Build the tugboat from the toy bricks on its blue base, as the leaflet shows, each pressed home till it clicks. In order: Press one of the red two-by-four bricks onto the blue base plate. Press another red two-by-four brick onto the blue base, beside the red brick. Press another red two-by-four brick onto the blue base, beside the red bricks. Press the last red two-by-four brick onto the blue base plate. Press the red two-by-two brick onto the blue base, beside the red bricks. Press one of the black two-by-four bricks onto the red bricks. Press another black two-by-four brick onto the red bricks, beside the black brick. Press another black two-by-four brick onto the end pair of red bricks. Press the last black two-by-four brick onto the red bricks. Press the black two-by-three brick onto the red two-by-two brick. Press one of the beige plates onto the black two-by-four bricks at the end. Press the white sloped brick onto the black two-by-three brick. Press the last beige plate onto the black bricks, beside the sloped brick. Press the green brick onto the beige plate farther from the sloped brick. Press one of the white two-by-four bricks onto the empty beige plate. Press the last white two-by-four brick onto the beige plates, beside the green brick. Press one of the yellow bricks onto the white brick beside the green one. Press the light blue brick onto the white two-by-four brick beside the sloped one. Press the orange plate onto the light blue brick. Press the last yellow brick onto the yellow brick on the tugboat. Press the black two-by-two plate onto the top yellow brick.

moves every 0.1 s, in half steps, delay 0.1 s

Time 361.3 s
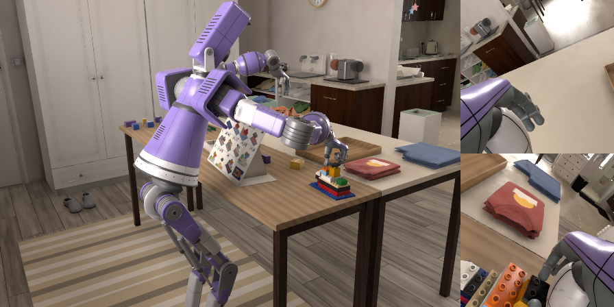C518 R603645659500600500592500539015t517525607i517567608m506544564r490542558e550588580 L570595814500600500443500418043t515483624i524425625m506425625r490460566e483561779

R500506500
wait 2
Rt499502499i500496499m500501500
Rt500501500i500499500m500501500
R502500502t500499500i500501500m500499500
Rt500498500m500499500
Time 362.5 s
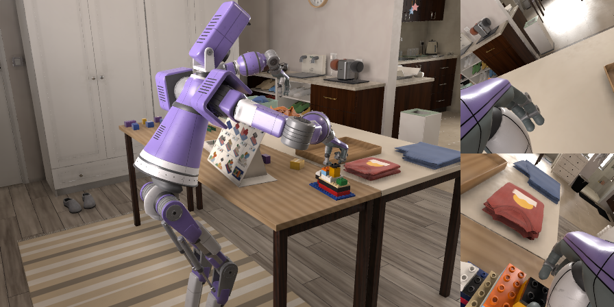C518 R603642659500600500592500539024t516520607i517573608m506543566r490541559e551587579 L570595814500600500443500418043t515483624i524425625m506425625r490460566e483561779

R500472500m500500506r500500505
R500478500m500500504r500500503
R500486500m500500503r500500502
R500492500
hold
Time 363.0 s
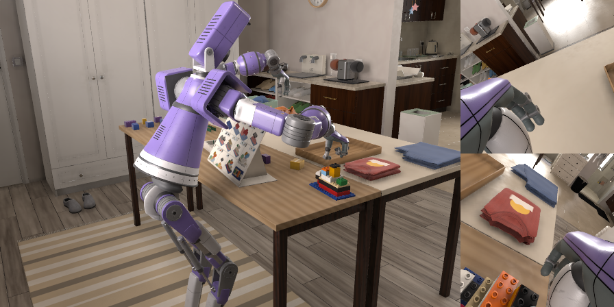C518 R603637659500600500592500539028t516517607i516576608m506543574r490540565e551585579 L570595814500600500443500418043t515483624i524425625m506425625r490460566e483561779

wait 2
Rt500499501i500502502m500500501
Rt501495508i500507510m499501512
Rt502486515i502518516m498511532
Rt499478515i506524513m499539546
Rt498479508i505517506m501559537
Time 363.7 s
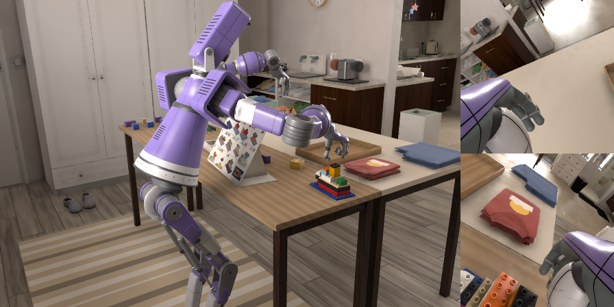C518 R603637659500600500592500539048t518507619i517592623m505548598r490540566e551585579 L570595814500600500443500418043t515483624i524425625m506425625r490460566e483561779

Rt500485501i505506501m502544517
Rt499493498i503503499m502525501
Rt499497499m500510499
hold
R498500498500500502500t500508501i501499500m500496500
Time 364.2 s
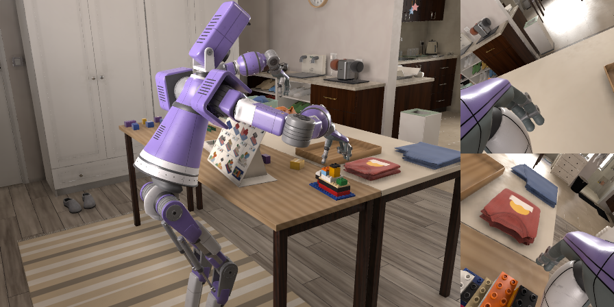C518 R603637659500600500592500539096t515488623i523603625m506605625r490540566e551585579 L570595814500600500443500418043t515483624i524425625m506425625r490460566e483561779

R487498495499500504500t500510502i500493500m500488500
R473498489497500507500t500509501i500491500m500488500
R464498485494500511500t500506500m500495500
R460500482493500516500t500504500i500499499m500498500
R467504486495500513500t500503500m500497500
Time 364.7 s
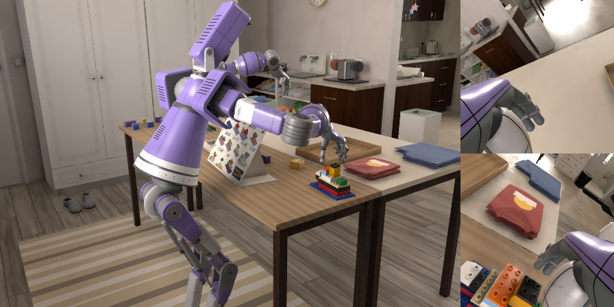C518 R597636656493600497592507539078t515500624i523592626m506594625r490540566e549583577 L570595814500600500443500418043t515483624i524425625m506425625r490460566e483561779

R478508490t500509501i500497500m500494500r500500498
R489516494503502505500t500501500i500499500m501500500r500500501
R497524496509502506500m500502500r500500501
R502528498514502507500
R499530496509502506500t500498500
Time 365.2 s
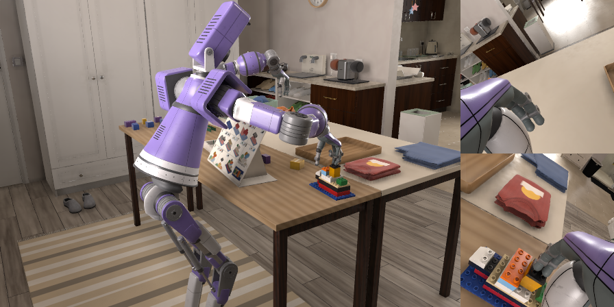C518 R593639654487599500591511539073t515503625i523591625m506591625r490540566e547582574 L570595814500600500443500418043t515483624i524425625m506425625r490460566e483561779

R496528499492500500500i501503500m500503501
R494524501477498497500m500504502
R496516501i501504500
R498508498493500507500i501504500m500504502
R497502496500500508500i501504500
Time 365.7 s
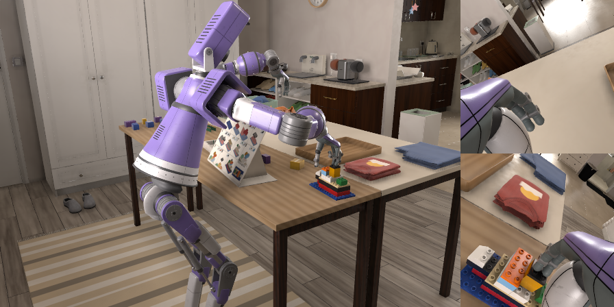C518 R592640655492600496592509538075t515501625i523591625m506591625r490540566e548583576 L570595814500600500443500418043t515483624i524425625m506425625r490460566e483561779

R497498496i501504500m500504501
R498490498
R500486500
R500488500i500498500m500499500
Rm500497499
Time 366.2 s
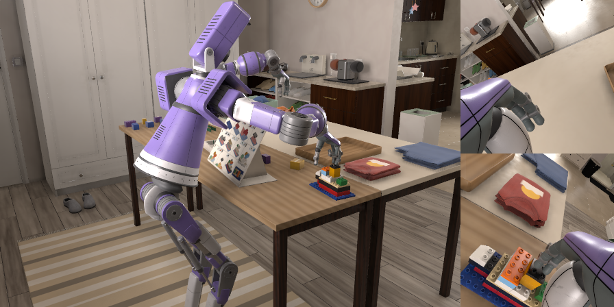C518 R592637654489599496592512538079t515501625i524595626m506595626r490540566e548582575 L570595814500600500443500418043t515483624i524425625m506425625r490460566e483561779

Ri499498500
hold
hold
hold
R502486491t500494500i500506500m500506500
R504470479t500488499i500511499m500512500
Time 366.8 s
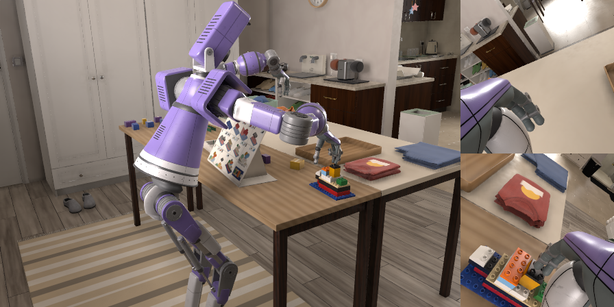C518 R592636653488599496591512539079t515500625i523594626m506594625r490540566e548582575 L570595814500600500443500418043t515483624i524425625m506425625r490460566e483561779

R509464453501500496500t500488498i500511499m500513500
R512470428503500493500m500508500
R515472405504500491500
R518472390504500491500
R519476394504500491500e428428458
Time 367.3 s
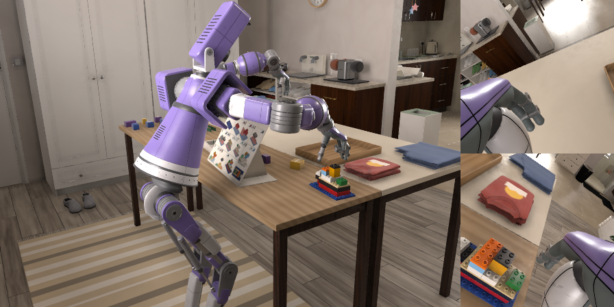C518 R596628634495600498592506539096t515488623i524606624m507606625r490540566e535566563 L570595814500600500443500418043t515483624i524425625m506425625r490460566e483561779

R517478405504500491500e434444469
R514484428503500493500
R511488445501500496500
R505496473
R502498489
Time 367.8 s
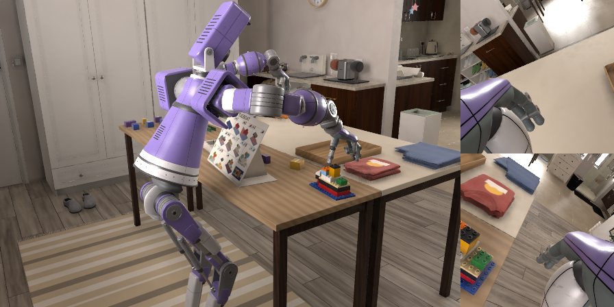C518 R599624616500600500592500539096t515488623i524605624m507606625r490540566e523556558 L570595814500600500443500418043t515483624i524425625m506425625r490460566e483561779

hold
R500500500
hold
hold
hold
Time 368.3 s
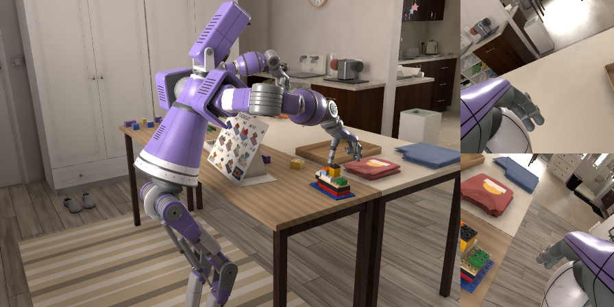C518 R599624616500600500592500539096t515488623i524605624m507606625r490540566e523556558 L570595814500600500443500418043t515483624i524425625m506425625r490460566e483561779

hold
hold
hold
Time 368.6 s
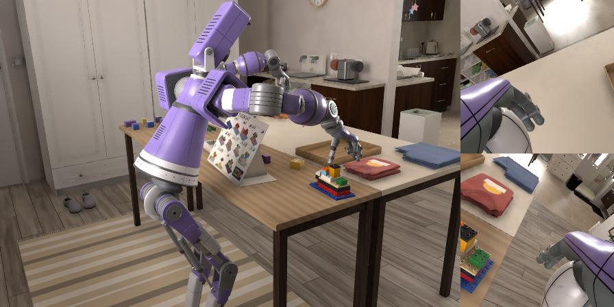C518 R599624616500600500592500539096t515488623i524605624m507606625r490540566e523556558 L570595814500600500443500418043t515483624i524425625m506425625r490460566e483561779

hold
hold
hold
hold
hold
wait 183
done
